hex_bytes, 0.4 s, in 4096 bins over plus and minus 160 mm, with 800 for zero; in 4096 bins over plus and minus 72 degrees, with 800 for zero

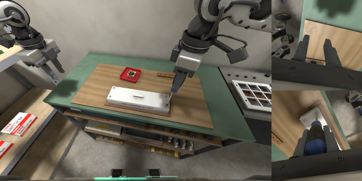R 141 239 234, 0 100 -1, -48 0 -88, 29. L -336 280 327, 0 100 0, 20 0 98, 32. Base. Head 0 50. Camera 449, 0 77 64, 100 0 0

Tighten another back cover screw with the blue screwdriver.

8097FF8048047F72AEFFF800800800800800800B62800800800800800
